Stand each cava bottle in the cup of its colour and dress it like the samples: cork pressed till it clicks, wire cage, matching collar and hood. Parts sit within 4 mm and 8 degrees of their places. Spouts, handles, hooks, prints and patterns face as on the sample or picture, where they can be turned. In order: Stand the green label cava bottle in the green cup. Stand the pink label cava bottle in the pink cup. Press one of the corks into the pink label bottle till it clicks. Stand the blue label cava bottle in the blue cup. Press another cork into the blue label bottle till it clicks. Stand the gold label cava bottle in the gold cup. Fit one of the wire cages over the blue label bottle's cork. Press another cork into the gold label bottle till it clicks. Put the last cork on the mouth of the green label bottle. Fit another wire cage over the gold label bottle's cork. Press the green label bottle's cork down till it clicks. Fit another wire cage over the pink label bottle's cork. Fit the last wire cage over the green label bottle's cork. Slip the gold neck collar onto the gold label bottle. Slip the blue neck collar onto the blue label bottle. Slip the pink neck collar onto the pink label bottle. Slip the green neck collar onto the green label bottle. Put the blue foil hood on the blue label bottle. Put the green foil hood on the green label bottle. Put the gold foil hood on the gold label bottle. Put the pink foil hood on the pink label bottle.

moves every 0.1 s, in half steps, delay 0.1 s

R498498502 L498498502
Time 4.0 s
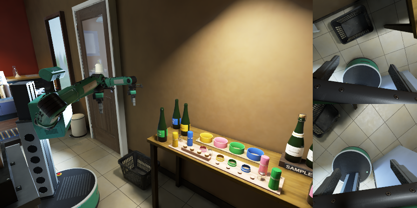C517 R404599536499600500526500403110e375560450 L446617637501600500527500404110e367576686

R498496502 L498496502
R496492500e502494502 L496492502e502496498
R496484500e502486502 L496486500e502488498
R496478502e504478502 L496478500e502482498
R498472502e504474504 L498472502e504476498
R498466502e504468502 L498466502e502470498
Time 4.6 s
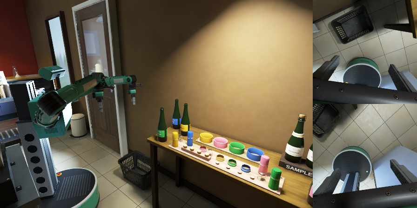C517 R404596536499600500526501403110e375557450 L446615637501600500527500404110e367574686

R498460500e502462502 L498460502e502464498
R496454500e502456502 L496454500e502460496
R496448502e502454504 L496448500e502458496
R498446502e502454506 L498446502e502456494
R498452502e502458504 L498454502e504460496
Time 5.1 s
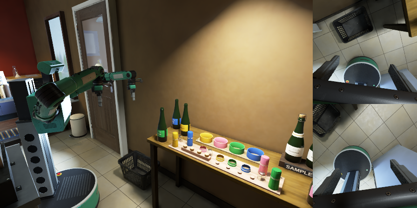C517 R404585535499600500526501403110e375546450 L446603637501600500527500404110e367563686

R498456502e504458504 L498456502e504462496
R496458502e504458502 L496458500e504462498
R496454500e504456502 L496454500e502458498
R496454500e502456502 L496454502e502458498
R498454502e502456504 L498454502e502460496
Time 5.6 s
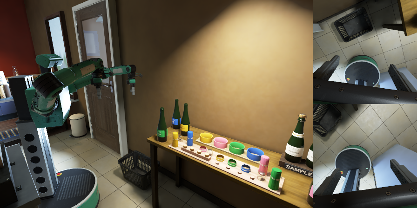C517 R404573535499600500526501403110e375535450 L446591637500600500527500404110e367551686

R498458502e504460504 L498460502e504464496
R498460502e504460502 L498460502e504462498
R496458502e504458502 L496456500e502460498
R496454502e502456504 L496454500e502458496
R496454500e502458504 L496456502e502462496
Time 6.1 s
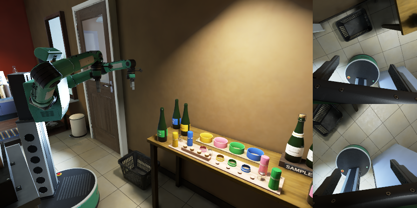C517 R404561536499600500526501403110e375523450 L446580637501600500527500404110e367540686

R498456500e504460502 L498458502e504464496
R498460502e504460502 L498460502e504462498
R496456502e504456504 L498456500e502460496
R496454502e502456504 L496454502e502460496
R496456502e502460504 L496456502e502462496
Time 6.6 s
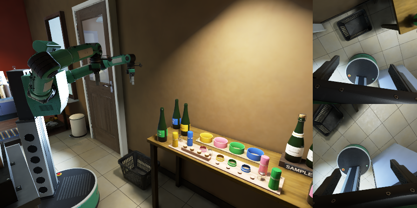C517 R404550535499600500526501403110e375512450 L446569637501600500527500404110e367528686

R496464502e504464502 L496462502e504466498
R498458502e504460502 L496458500e504462496
R498456500e504458504 L496458500e504462496
R496458500e504458502 L498458502e504462496
R496458502e504458502 L496458502e504460498
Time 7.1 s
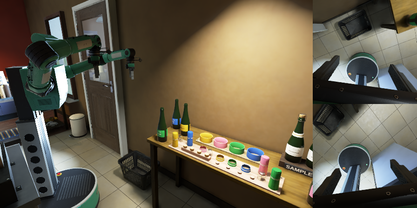C517 R404539535499600500526501403110e375501450 L446557637500600500527500404110e367517686

R496454502e504454504 L496454502e502458496
R496454502e502456504 L496454502e504460496
R496458502e504458504 L498456502e504462496
R498454502e504456504 L498454502e504460496
R498454502e504456504 L496456500e502458496
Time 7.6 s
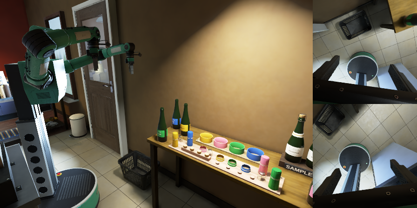C517 R404528536499600500526501403110e375490450 L446546637501600500527500404110e367506686

R496456502e504458504 L496458500e502460496
R496456502e504458504 L496456502e504462496
R496456500e502458504 L496454502e504462496
R496456502e502458504 L496456502e504462496
R496458502e504460504 L496460502e504462496
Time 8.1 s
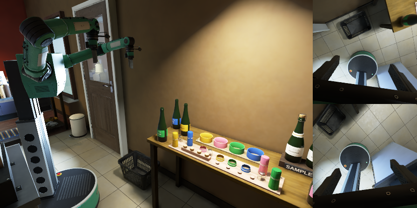C517 R404516535499600500526501403110e375478450 L446534637501600500527500404110e367494686

R496458502e504460504 L496460502e504462496
R496458502e504460502 L496458502e504462496
R496460502e504460504 L496458502e504462496
R498462500e504460502 L496462502e504464496
R498466500e504460502 L498466502e504466498
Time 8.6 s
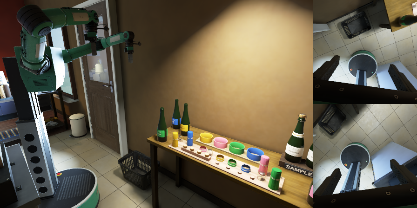C517 R404505536499600500526501403110e375467450 L446524637500600500527500404110e367483686

R496474502e504468502 L498474502e504472498
R496480502e504478504 L496480502e504482496
R496486502e504488504 L496488502e504492496
hold
hold
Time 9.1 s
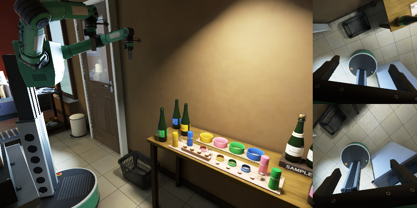C517 R404499535499600500526501403110e375460450 L446518637500600500527500404110e367476687

L496496500
hold
hold
L478506513
L461518523500500500493
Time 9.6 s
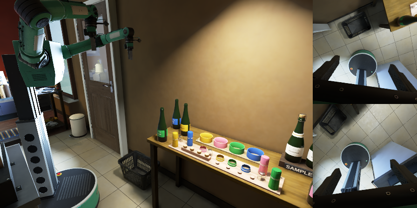C517 R404499535499600500526501403110e375460450 L446517637500600500527500404110e367476687

L439532538
L421542546500500500489
L411548550e440520580
L409550550500500500494
L409548548
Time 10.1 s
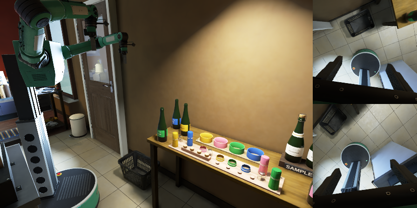C517 R404499536499600500526501403110e375460450 L430527646501600500527500404098e356480704

L411550548500500502495
L411550550
L411550550500500500494
L409550550e419524554
L409550550500500502495
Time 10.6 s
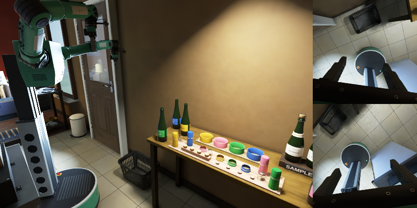C517 R404499536499600500526501403110e375460450 L406541659501600500527500404081e336488722

L409548550
L411550548500500500495
L411550548
L411550548500500502494
L413548548
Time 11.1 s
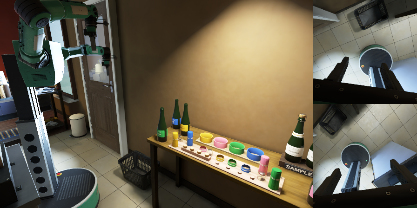C517 R404499536499600500526501403110e375460450 L382556673501600500527500404071e311496734

L415546546500500500497
L425540540
L439532532
L457524523
L472516515
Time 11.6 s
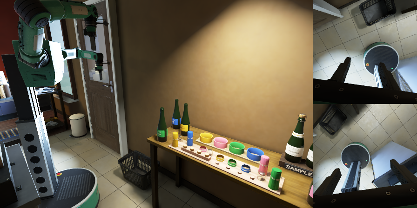C517 R404499536499600500526500403110e375460450 L362567685501600500527499404062e286504738

L486506506
L494500500
hold
hold
hold
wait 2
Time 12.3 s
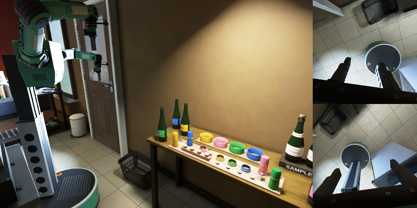C517 R404499536499600500526500403110e375460450 L358570687501600500527500404062e281505738

L496496498
hold
L498498498
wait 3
B501498500
B503496501
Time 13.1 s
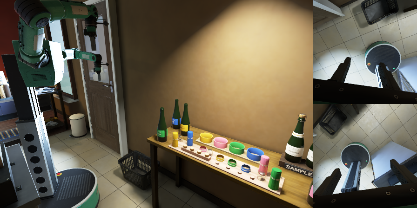C517 R404499536499600500526500403110e375460450 L358570687501600500527500404062e281505738

B504494501
B505493501
B505493502
B505492502
B505492501
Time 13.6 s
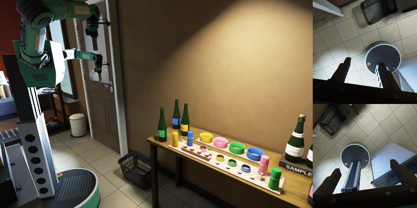C517 R408499534499600500526501404110e378460448 L361570684501600500527500404062e283505736

B505493501
B504495501
B503496501
hold
hold
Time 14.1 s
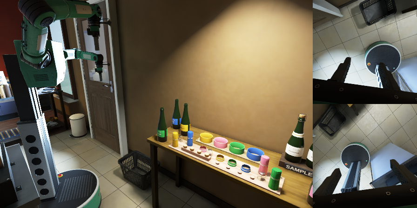C517 R411499532499600500527501404110e382460446 L364570682501600500527500404062e285505733

hold
hold
hold
hold
hold
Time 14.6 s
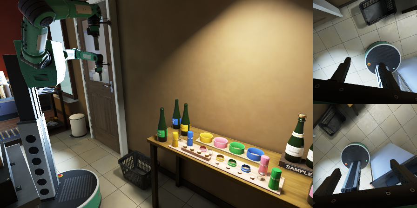C517 R410499532499600500527500404110e382460445 L363570683501600500528500404062e285505733

hold
hold
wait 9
E502503
E511520
E524546
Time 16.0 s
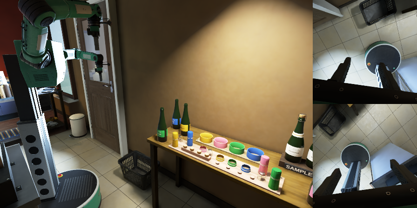C517 R411499532499600500527500404110e382460446 L363570682501600500527500404062e285505733

E535567
E536568
E525549
hold
hold
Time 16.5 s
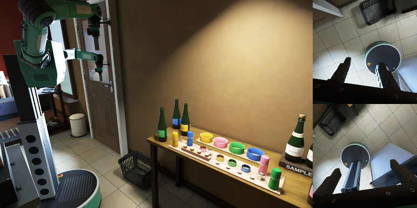C517 R411499532499600500527500404110e382460445 L363570682501600500527500404062e285505733

hold
hold
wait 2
E498500
E484502
E456505
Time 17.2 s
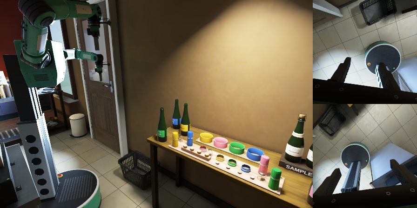C517 R411499532499600500527500404110e382460446 L363570682501600500527500404062e285505733

E422509
E390513
E369516
E360517
E367516
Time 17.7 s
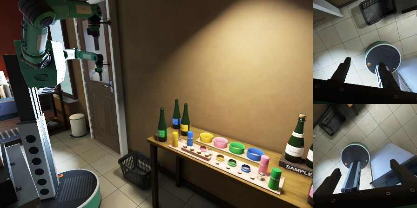C517 R411499532499600500527500404110e382460446 L363570682501600500527500404062e285505733

E387514
E419510
hold
hold
hold
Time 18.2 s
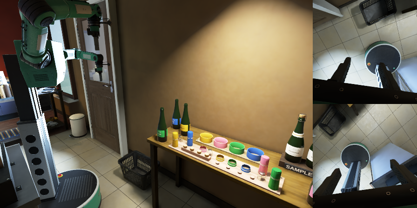C517 R411499532499600500527500404110e382460446 L363570682501600500527500404062e285505733

hold
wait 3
E504499
E522497
E551494
E586491
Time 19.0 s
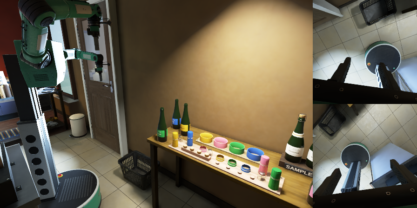C517 R411499532499600500527500404110e382460446 L363570682501600500527500404062e285505733

E615488
E636486
E644485
E642485
E626486
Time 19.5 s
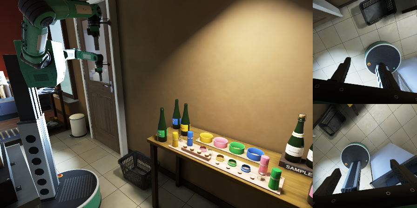C517 R411499532499600500527500404110e382460446 L363570682501600500527500404062e285505733

E599489
E564493
hold
hold
hold
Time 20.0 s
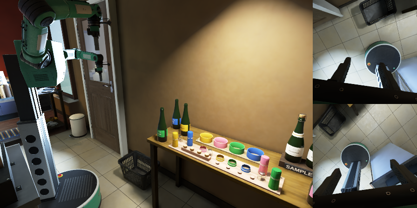C517 R411499532499600500527500404110e382460446 L363570682501600500527500404062e285505733

hold
hold
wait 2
B503500500
B512499501
B522497502
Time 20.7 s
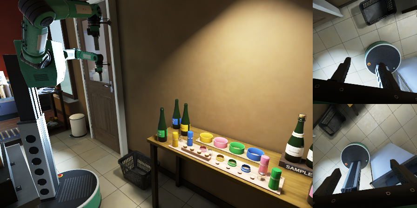C517 R411499532499600500527500404110e383460446 L363570683501600500527500404062e286505733

B532496502
B541495502
B548494503
B552493504
B554493504
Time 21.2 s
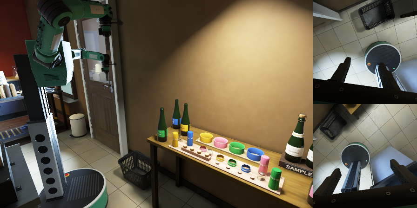C517 R430499536499600500528500404110e402460450 L381570686501600500528500404062e303505736

B555494504
B553494504
B549494503
B543495503
B536496503
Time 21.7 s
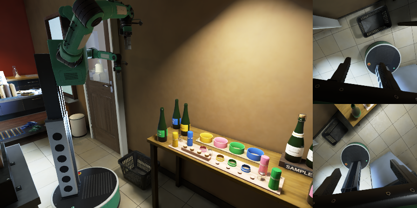C517 R459499543499600500529500404110e432460455 L408570692501600500530500404062e328505741

B527496502
B516498501
B507499500
B503496501
B504489502
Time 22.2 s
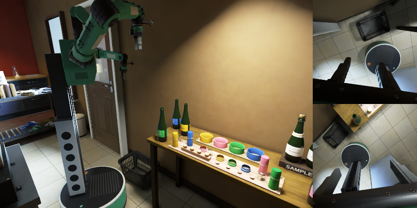C517 R472499545499600500529501404110e445460458 L420570694500600500530500405062e339505743

B508482504
B512475505
B516468506
B520461507
B522456509
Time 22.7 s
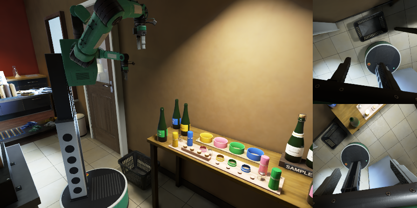C517 R480499539499600500531500405110e455460451 L426570687501600500532500405062e346505734

B524452510
B526447510
B529444511
B530441512
B531438512
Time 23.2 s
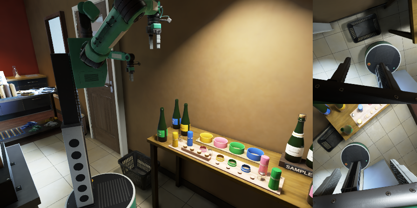C517 R502498522499600500534500406110e481460433 L442570668501600500535500406062e361505712

B532436512
B533436513
B532436513
B531437512
B531439512
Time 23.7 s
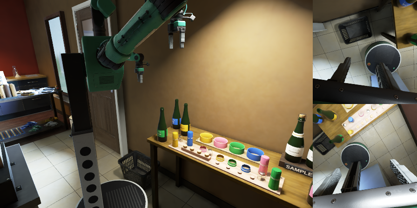C517 R532499502499600500539501408110e515460413 L466570645501600500540500408062e382505686

B529443512
B527446511
B525450510
B523455509
B520460508
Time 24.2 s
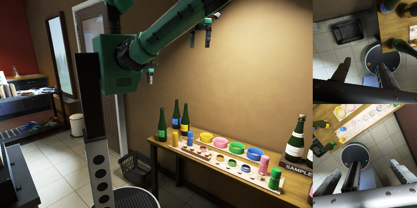C517 R559499485499600500543501410110e546460396 L487570626501600500543500410062e401505663

B517466506
B514473505
B510480504
B506487503
B503494501
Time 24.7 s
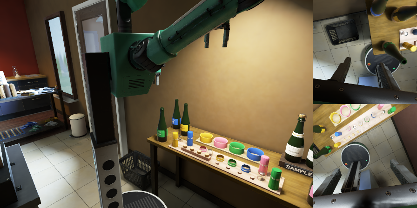C517 R575499476499600500545501411110e563460387 L500569615500600500545500411062e413505650

B503494501
B507486502
B513475505
B519464507
B524455508
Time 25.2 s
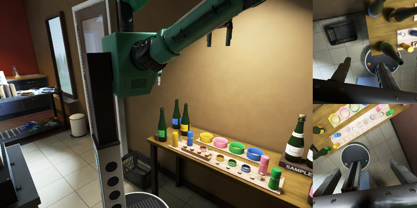C517 R579498475500600500546500411110e571460383 L502570613501600500546499411062e418505645

B527449508
B529445510
B530444511
B529445510
B527449509
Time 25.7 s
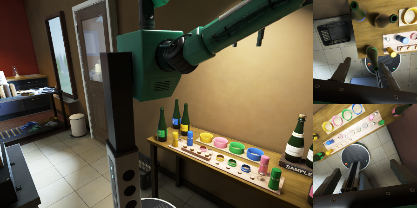C517 R607499460499600500549501413110e600460370 L526570595501600500549500413062e438505626

B524455508
B520462507
B515472505
B509483503
hold
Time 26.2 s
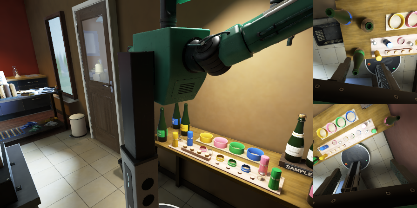C517 R630499449499600500551501414110e624460359 L545569582500600500552500414062e455505611

hold
hold
hold
hold
hold
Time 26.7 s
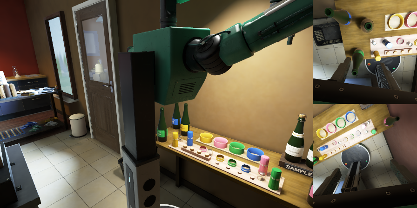C517 R629498450499600500551500414110e626460359 L544570583501600500552499415062e456505610

hold
hold
hold
hold
L485510493500498500500
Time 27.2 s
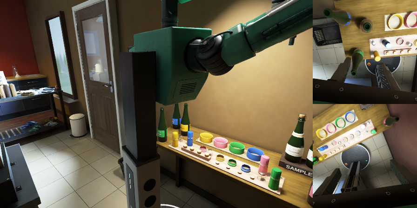C517 R630499450499600500551500414110e626460359 L545570582501600500552500415062e456505610

L471526487500494500500
L451542480500490500500
L436552475500488500500
L425560473500488500500
L423564472500488500500
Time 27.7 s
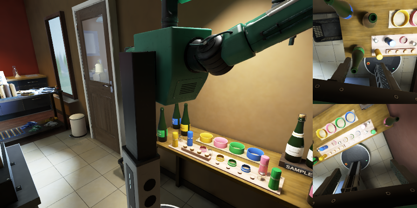C517 R630499450499600500551500414110e626460359 L535578579500600500557500418062e448507607

L426564472500488500500
L429560474500488500500
L439550477500488500500
L450540482500490500500
L464528485500494500500
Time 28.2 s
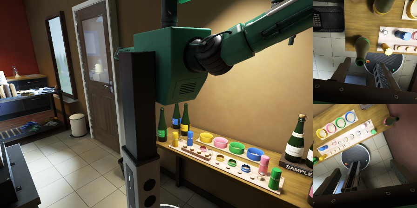C517 R630499450499600500551500414110e626460359 L516595572501600500566500425062e433507600

L476518490500496500500
L490508494
hold
hold
L498498499
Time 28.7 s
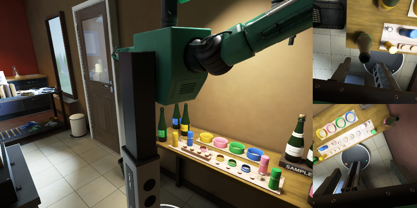C517 R630499450499600500551500414110e626460359 L511600570501600500569499428062e430507598

R500502496 L497502498
R508516491500504500500 L497516498
R518534483500510500494 L496532500
R535558472500516500500 L498548499
R547576465500520500495 L499560497
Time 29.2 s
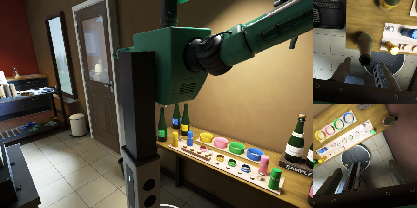C517 R633504448499600500547500412104e626462357 L511605570501600500569500427062e432507599

R550586460501522498500e500550465 L499558497502500501500
R551588458501524498495e496548465 L498548499
R551588458501524498500 L497534498500500500500
R550586460500522500495 L497520498500500500460
R552588461500524500500 L498512499500500500460
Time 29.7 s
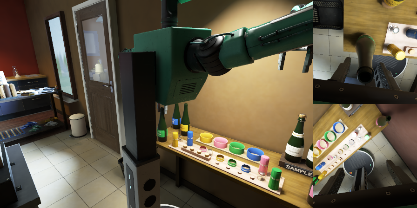C517 R647528437499600500527500404089e626476348 L511618570500600500569500428062e441511604

R553590462501524498496 L498506499500500500460
R551588463501524498500 L498502499500500500464
R551588463501524498495e499548486 L498500499
R552588461501524498500
R552588461500522500495
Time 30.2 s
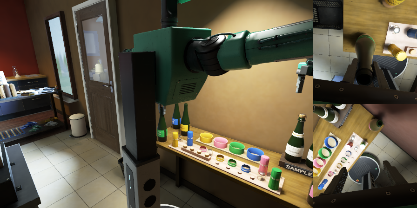C517 R661553427499600501505501400080e626489343 L511619570500600500569500427032e442511604

R551588463500522500500
R552588464499524497495e506530501 L498498499
R551588463499524497500 L498480499
R552588461501524498496 L501458498
R552586461501524498500 L514432497
